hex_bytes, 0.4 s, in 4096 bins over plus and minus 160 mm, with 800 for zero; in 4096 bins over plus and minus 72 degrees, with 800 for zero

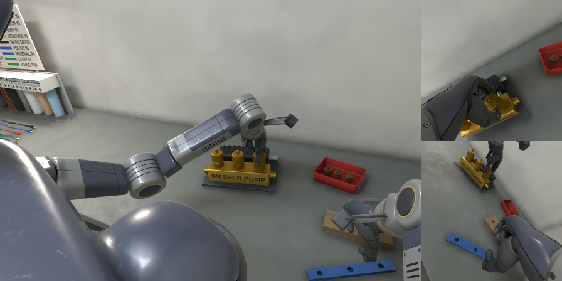R 248 498 374, 0 100 0, 0 0 100, 22, tips 17 21 107, 17 72 108, 6 44 74, -10 40 66, -21 39 59. L 99 491 698, 1 100 0, -21 0 -98, 38, tips 15 -21 124, 24 -74 125, 6 -74 125, -10 -40 64, -21 -39 59. Base. Camera 594, -6 51 86, 99 11 0

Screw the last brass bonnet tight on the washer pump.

800800800800800800C6E800800800800800800800800800800800800800800800800800800800801623D4480F7387C88008627E880085A7E28007FA7F37FD8027E2800800800
